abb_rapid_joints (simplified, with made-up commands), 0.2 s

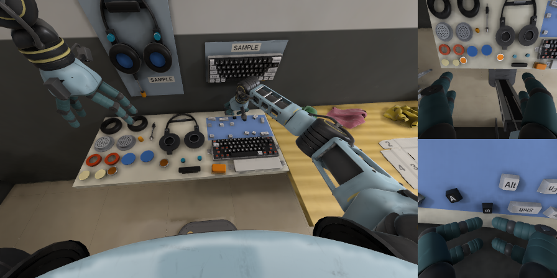R joints 63 24 -65 59 -126 69 114, 666 -183 24, 36 5 -93, -12 99 0, 12, tips 18 -14 109, 19 14 109, -19 14 109, -19 -14 109. L joints 122 62 -95 114 -66 104 -35, 396 240 302, 0 0 -100, 0 -100 0, 112, tips 19 66 131, 19 -66 131, -19 -66 131, -19 66 131. Torso joints 719. Camera 126 -5 558, 57 -4 -82, -8 -100 0
T_ROB_R: MoveAbsJ [63.5,23.8,-64.7,58.6,-126.1,69.1,114.3], v10, fine, tool0;
T_ROB_R: g_MoveTo 11.5;
T_ROB_R: Set_thumb [18.4,-13.9,108.8];
T_ROB_R: Set_index [18.6,13.9,109.0];
T_ROB_R: Set_middle [-18.6,14.3,108.7];
T_ROB_R: Set_ring [-18.6,-14.3,108.7];
T_ROB_L: MoveAbsJ [122.0,61.5,-95.3,114.2,-66.5,104.2,-35.0], v10, fine, tool0;
T_ROB_L: g_MoveTo 111.7;
T_ROB_L: Set_thumb [18.6,66.1,131.0];
T_ROB_L: Set_index [18.6,-66.1,131.0];
T_ROB_L: Set_middle [-18.6,-66.1,131.0];
T_ROB_L: Set_ring [-18.6,66.1,131.0];
Set_torso [719.3];

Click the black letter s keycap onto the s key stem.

T_ROB_R: MoveAbsJ [62.4,23.3,-65.0,57.6,-126.5,67.5,114.1], v60, fine, tool0;
T_ROB_R: g_MoveTo 11.6;
T_ROB_R: Set_thumb [18.4,-13.9,108.7];
T_ROB_R: Set_index [18.6,13.9,108.9];
T_ROB_R: Set_middle [-18.6,14.4,108.6];
T_ROB_R: Set_ring [-18.6,-14.4,108.6];
